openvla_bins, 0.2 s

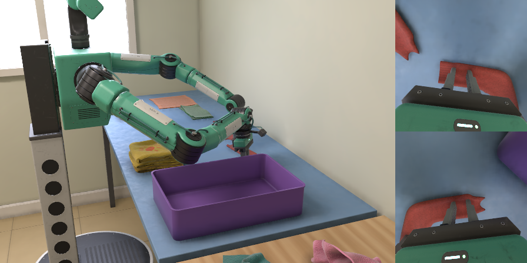R 203 135 1742, 13 95 29, -40 32 -86, 24. L 193 66 1928, 13 91 40, 53 28 -80, 27. Base. Camera 740, -2 -94 -34

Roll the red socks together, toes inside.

128 130 129 128 130 129 45 128 129 129 128 128 128 39 128 128 128
